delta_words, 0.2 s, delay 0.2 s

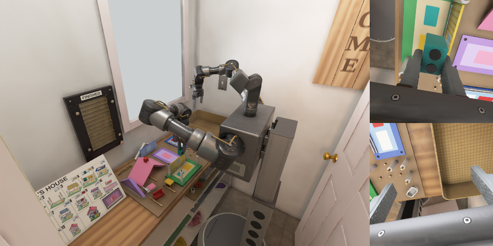R 104 583 1408, 0 100 0, 55 0 83, 110. L -27 712 941, 0 100 1, -78 0 63, 27. Base. Camera 924, -1 48 88, 100 1 0

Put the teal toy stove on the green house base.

R right 3 away 1 tipaway 0 L right 1 away 2 tipaway 0 close 6 B500500534
